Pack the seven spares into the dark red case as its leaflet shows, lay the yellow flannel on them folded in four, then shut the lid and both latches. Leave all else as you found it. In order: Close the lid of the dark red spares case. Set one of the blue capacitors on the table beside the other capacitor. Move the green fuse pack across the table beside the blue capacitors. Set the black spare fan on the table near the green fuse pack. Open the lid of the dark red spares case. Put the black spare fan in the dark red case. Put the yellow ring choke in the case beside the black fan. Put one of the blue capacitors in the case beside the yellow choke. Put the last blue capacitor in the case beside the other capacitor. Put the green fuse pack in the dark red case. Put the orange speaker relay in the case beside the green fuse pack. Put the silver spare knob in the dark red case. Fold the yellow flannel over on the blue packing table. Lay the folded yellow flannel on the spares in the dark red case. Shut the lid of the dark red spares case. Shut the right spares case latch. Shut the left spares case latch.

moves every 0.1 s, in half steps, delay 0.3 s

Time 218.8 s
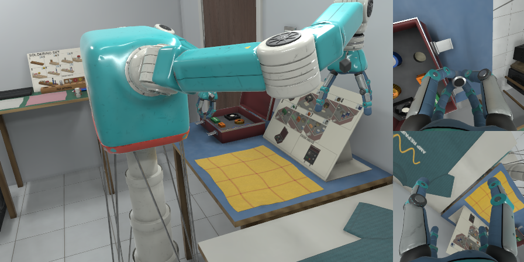C522 R583573446500600500465500594126t500427623i572500623m500572623r428500623e537536393 L502633608479598496442484420020t500517622i517500622m500483623r483500622e458552648

L555534488
L531544492500498500500
L510542497
L502532499e510512490
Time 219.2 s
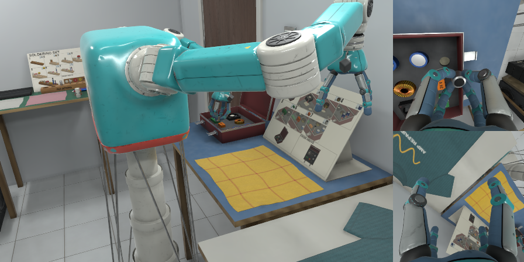C522 R583573446500600500465500594126t500427623i572500623m500572623r428500623e537536393 L517635605479597493459484410020t500517622i517500622m500483623r483500622e469557642

L497516500e507502495
L500502500e502500499
Le500500500
hold
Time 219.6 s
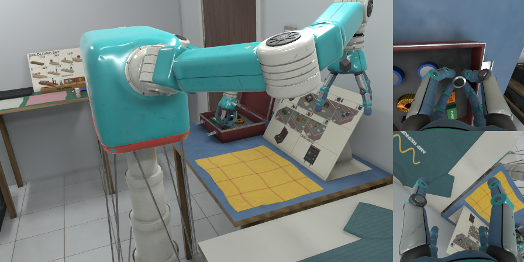C522 R583573446500600500465500594126t500427623i572500623m500572623r428500623e537536393 L521645604478597492460484410020t500517622i517500622m500483623r483500622e474562638

hold
L496496501501500494500
L493496500501500492500
L490498500501500494500
